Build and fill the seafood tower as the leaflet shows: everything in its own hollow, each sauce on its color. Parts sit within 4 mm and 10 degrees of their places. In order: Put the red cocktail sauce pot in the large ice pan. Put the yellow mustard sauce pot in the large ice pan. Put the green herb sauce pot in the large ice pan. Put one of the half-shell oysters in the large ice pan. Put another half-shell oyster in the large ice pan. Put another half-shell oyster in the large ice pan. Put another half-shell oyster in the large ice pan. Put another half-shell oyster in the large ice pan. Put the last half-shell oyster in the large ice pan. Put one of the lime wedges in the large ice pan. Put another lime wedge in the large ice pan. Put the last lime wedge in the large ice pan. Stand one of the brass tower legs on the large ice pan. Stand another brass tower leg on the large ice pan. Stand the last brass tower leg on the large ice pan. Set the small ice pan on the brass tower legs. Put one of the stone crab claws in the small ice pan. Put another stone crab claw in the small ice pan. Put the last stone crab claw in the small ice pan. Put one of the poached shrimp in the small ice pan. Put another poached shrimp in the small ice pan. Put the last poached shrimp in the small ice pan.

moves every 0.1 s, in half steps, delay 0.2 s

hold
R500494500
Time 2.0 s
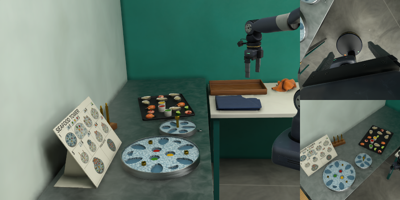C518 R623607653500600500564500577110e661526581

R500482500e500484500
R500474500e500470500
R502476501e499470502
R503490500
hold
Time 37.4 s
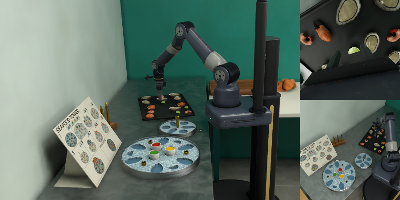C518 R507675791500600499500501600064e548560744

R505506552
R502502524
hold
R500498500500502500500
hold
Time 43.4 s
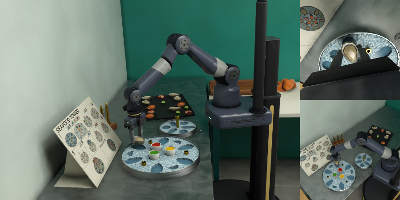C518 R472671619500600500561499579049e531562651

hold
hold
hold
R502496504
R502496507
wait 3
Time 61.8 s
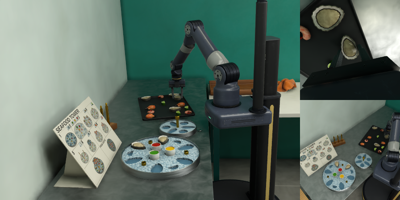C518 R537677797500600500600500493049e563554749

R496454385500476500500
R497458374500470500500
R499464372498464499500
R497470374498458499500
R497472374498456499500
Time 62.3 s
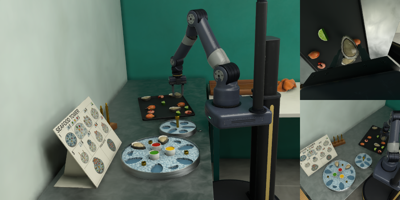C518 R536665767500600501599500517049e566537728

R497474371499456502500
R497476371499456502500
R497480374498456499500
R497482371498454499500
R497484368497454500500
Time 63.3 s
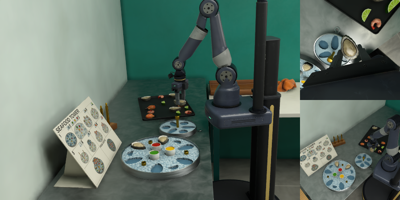C518 R535655697500600501554499584049e577524691

R495498369497454500500
R494502368498454499500
R495506369498456499500
R495510367497456500500
R495514367497454500500
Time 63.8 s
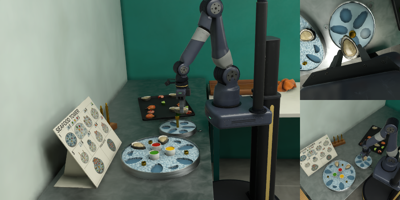C518 R534656663500600501515499599049e575525679

R495518369498454499500
R494526374497460498500
R496534375497462498500
R497544381497468500500
R496548395499476502500
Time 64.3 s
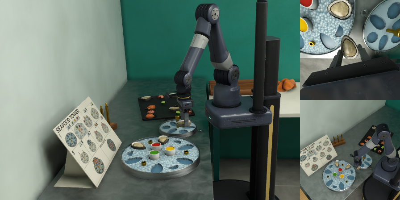C518 R533662628501600501475499597049e566532659

R496544421497484500500
R498534450497490500500
R499516479
R499504494500498500500
hold
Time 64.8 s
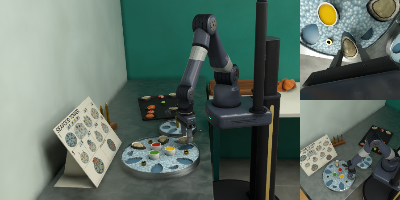C518 R533671610500600500462500593049e562541645

R500500500
R500502500
R499510502
R499520502
R499524502
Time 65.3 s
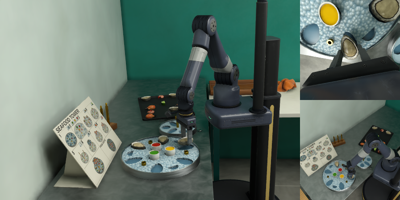C518 R533672610500600500462500592049e561542644

R500524503500502500500
R500518503
R502512501
R502508501
R502506501500500500512
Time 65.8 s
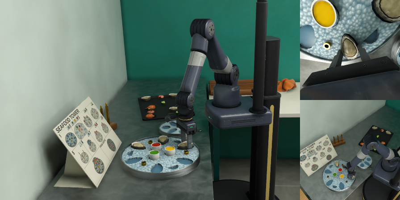C518 R532678610500600500463500593049e558545641

hold
hold
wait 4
R500498503
R501498506
hold
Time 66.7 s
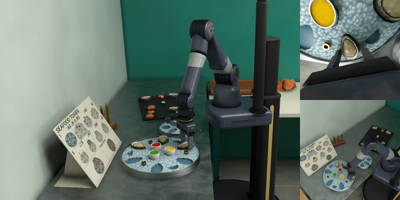C518 R532679610500600500463500593061e558546640

hold
hold
R502484501
R501468506
R501460528
R498458557500500500504
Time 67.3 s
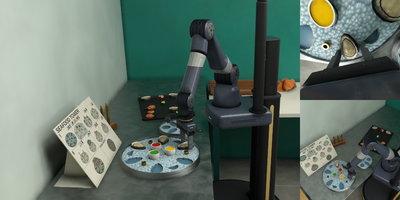C518 R533677610500600500463500593061e559544642

R498458587500502500500
R496460609500504500500
R495464620500506500500
R496468626500508500500
R497474627500508500500
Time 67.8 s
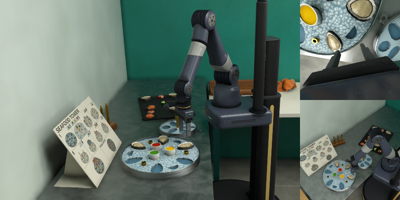C518 R532666631500600500465500593065e563533660

R496478629502506501500
R496480629502506501500
R496484629503506500500
R494488628503506500500
R494492628503508500500
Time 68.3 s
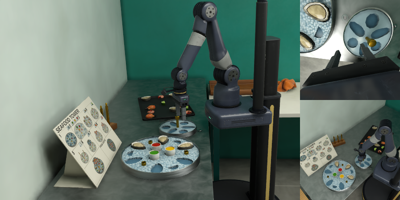C518 R531660665500600499471501596065e569527680

R494494628502508501500
R496498629503506500500
R496504629503506500500
R493510632503508500500
R495516630503508500500
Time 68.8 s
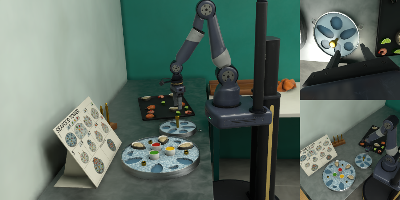C518 R529658698500600499477501597065e569526694

R493522629503506500500
R494530625503506500500
R495540623503506500500
R497552612503506500500
R496560596
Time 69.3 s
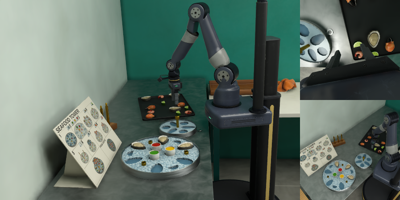C518 R528664732500600499483501599065e561533713

R497552569502502501500
R498536542502502501500
R498518519
hold
hold
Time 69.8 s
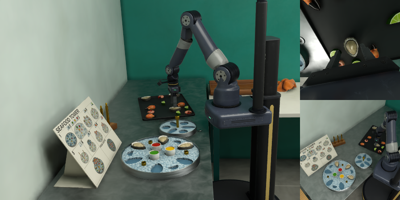C518 R527676751500600499486501599065e555542727

R501500498
hold
hold
R500500497
hold
hold
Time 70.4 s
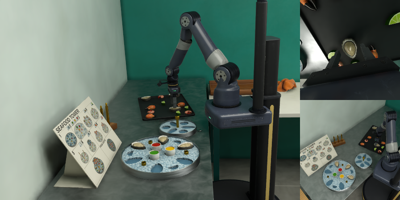C518 R527677751500600500486500599065e554542727

hold
R500514500
R500528500500498500500
R500530500
R501522498500500500480
R501512498500500500500
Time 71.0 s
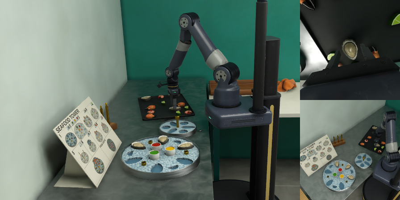C518 R527681751500600500486500599065e552545729

R500506500
R500502500
hold
hold
R501502498500500500495
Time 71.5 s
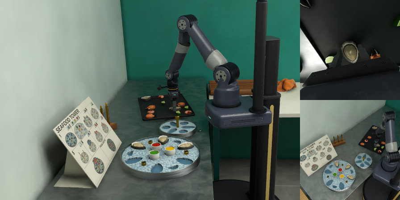C518 R527683751500600500485500599049e550547730

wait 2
R501482498
R502460494
R501434470500494500500
R501422437500488500500
R500428406500478500500
R501446389498470499500
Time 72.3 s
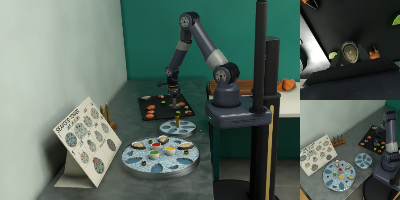C518 R527673747500600500482500598049e557537720

R502458377498462499500
R502468374498454499500
R501476372497448500500
R500482370497446500500
R501488372499446502500
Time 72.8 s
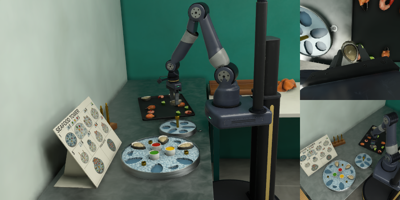C518 R527661715501600501450500587049e566528699

R501490369497444500500
R501492369498444499500
R500494370498444499500
R500496370497446500500
R501498369497444500500
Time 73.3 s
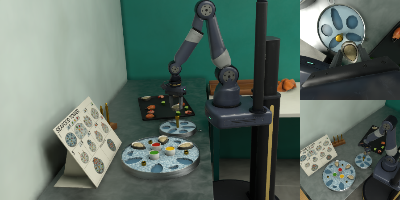C518 R527658681500600501414500551049e569526683

R501502369497444500500
R500504370498446499500
R499506368498444499500
R499506368498444499500
R500508370497446500500
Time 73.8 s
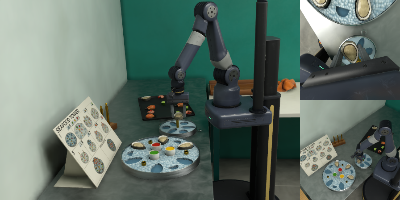C518 R527658645500600501400500502049e567529667

R501512369497444500500
R501514369498444499500
R498516369498444499500
R499520372497448500500
R500524373497452500500
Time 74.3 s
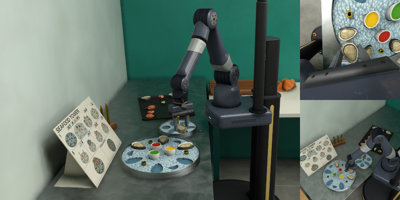C518 R528660610500600501412501453049e563538648

R501530379498460499500
R501534389498468499500
R501534424497478500500
R500530457499486502500
R500518484
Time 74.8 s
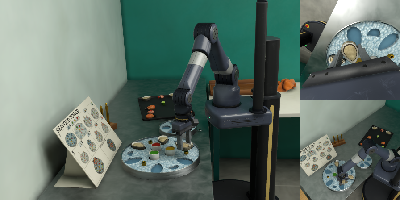C518 R528668579501600501435501424049e561553630

R501506496
hold
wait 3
R500498503
R501496506
hold
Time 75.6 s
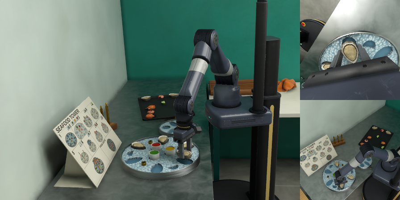C518 R528672575500600500439500421049e560556628

hold
hold
R502510501
R503522502
R502526504
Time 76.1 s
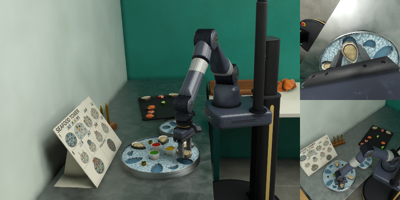C518 R528672575500600500439500421049e560556627

R502522504
R500516503
R502512501
R500508500
R502506501498502499512
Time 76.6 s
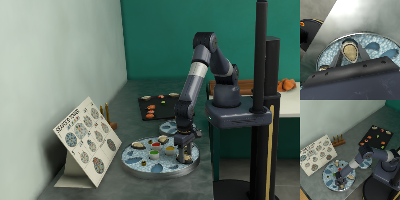C518 R528678576500600501439500421049e559559625

hold
R500498503500500500500
hold
hold
hold
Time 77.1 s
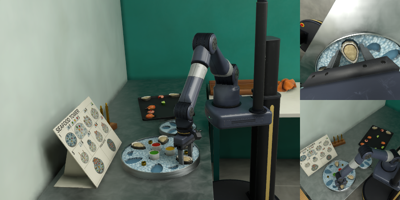C518 R528679575500600500438500421061e559559625

R502484501
R502468507
R501462534500502500500
R501466564500506500500
R502472595500512500500
R502480618500518500504
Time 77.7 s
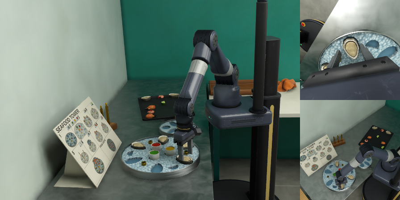C518 R528673580500600500437500422061e560552631

R500486630500524500500
R503490629500528500500
R503492632502534501500
R502494631502538501500
R502496631500542500500
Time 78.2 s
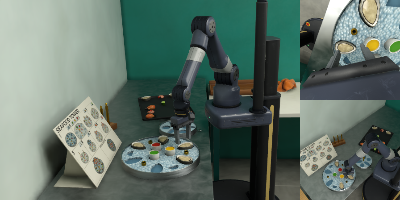C518 R528669612500600499422500437065e560539649

R502498631501544498500
R502500631503544500500
R502500631502544501500
R502500634502546501500
R501500628501544498500
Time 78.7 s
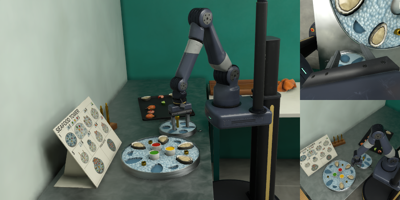C518 R529668647500600500404500472065e559533668

R501502632501546498500
R501504632502544501500
R501504628502544501500
R502502631503544500500
R501504632503544500500
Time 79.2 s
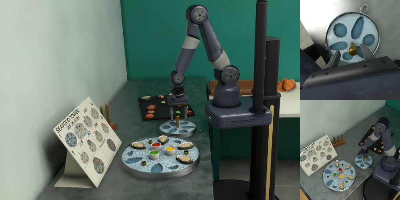C518 R529669682500600499401500513065e557531687

R499504631503544500500
R501506632503544500500
R501506635503546500500
R501506632503546500500
R500506630501544498500
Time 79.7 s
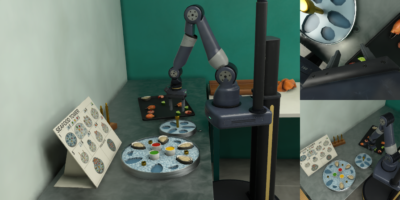C518 R530670717500600499415500553065e558533708

R499506634501544498500
R499506634503544500500
R499506631503544500500
R500506630503544500500
R501508632500544500500
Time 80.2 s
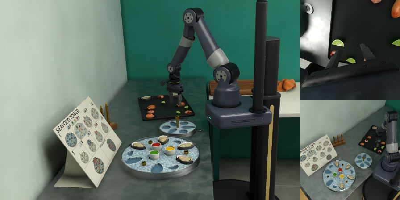C518 R530672752500600499444501583065e559540726

R502508631500544500500
R502508634503544500500
R501508628503540500500
R500510630500536500500
R500510630500530500500
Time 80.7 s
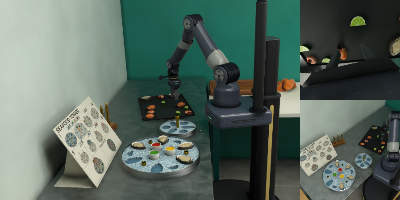C518 R530674787500600500481500598065e560551745

R501508622503524500500
R503508614503518500500
R502506585502512501500
R501504551502508501500
R500500523
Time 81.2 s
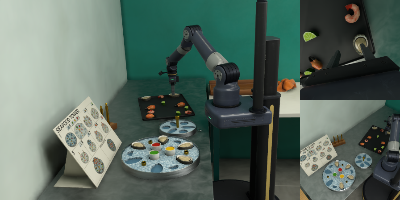C518 R531676820500600499505501600065e561569760

R499500507
hold
hold
hold
hold
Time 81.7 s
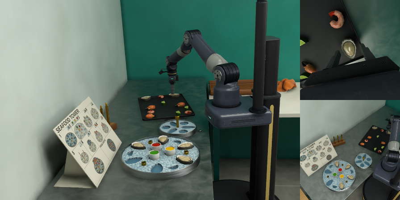C518 R531677825500600500508500600065e562572761

R501498496
R499498494
hold
R500498497
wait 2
R501512496
R499526494500498500500
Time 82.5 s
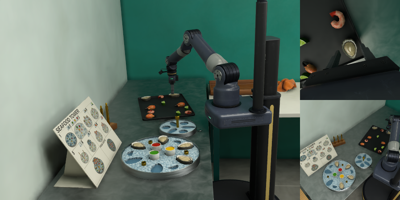C518 R530677824500600500508500600065e561571761

R498528496
R498520499500498500480
R501512498500500500500
R501506498
R501502498
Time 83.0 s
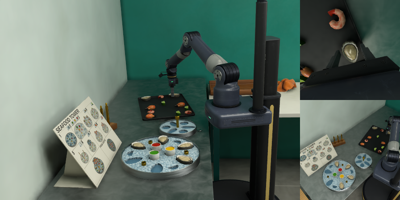C518 R530683824500600500506500600055e560575762

hold
hold
R501500498500500500495
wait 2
R501484498
R501470493
R492462468
R484466436
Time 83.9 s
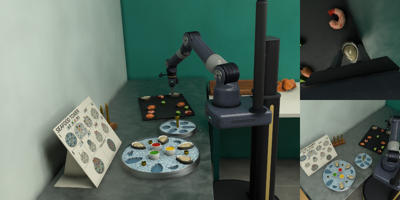C518 R530680823500600500507500600049e561573762

R476470408500498500500
R471476388500496500500
R468480376500494500500
R468484376500494500500
R468488376498494499500
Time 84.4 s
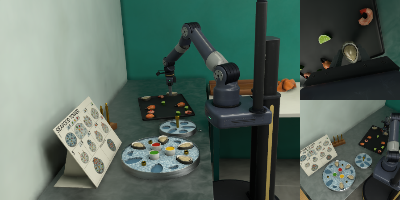C518 R523673798500600500504500600049e557556747

R469490374498494499500
R467490373499492502500
R467490373499492502500
R468492376498492499500
R468494376498492499500
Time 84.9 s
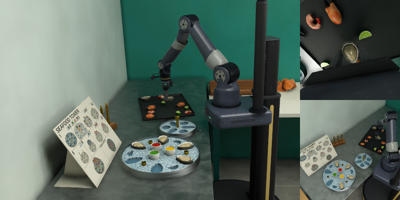C518 R515671765500600500498500600049e552545729

R468494376499492502500
R468494376499492502500
R468494376499492502500
R468496376499492502500
R468496376498492499500
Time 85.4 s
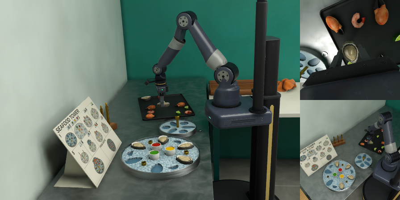C518 R506669731500600501490499600049e548540711

R466496375498492499500
R466498377497492500500
R466498377499492502500
R465498376499492502500
R464498373497492500500
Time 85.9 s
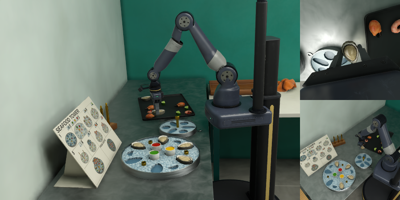C518 R497669698500600501483499599049e543540693

R466498375498492499500
R466498377500492500500
R466498375499492502500
R465500376497492500500
R465500376497492500500
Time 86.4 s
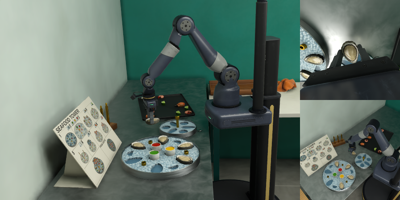C518 R488668664500600501476499597049e540544675

R466500375497492500500
R468500376500492500500
R466500375500492500500
R468502376499492502500
R468502379497492500500
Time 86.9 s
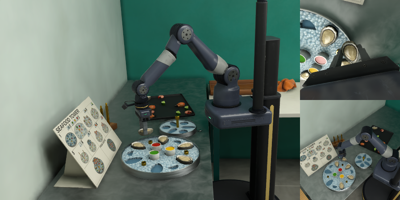C518 R479669629500600501468499595049e535554657

R468502379497494500500
R468502379499496502500
R470504385499496502500
R473504395
R479506423499498502500
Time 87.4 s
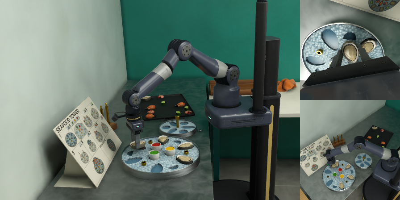C518 R470670596500600501463500593049e531573640

R487504452499498502500
R494502478
hold
hold
hold
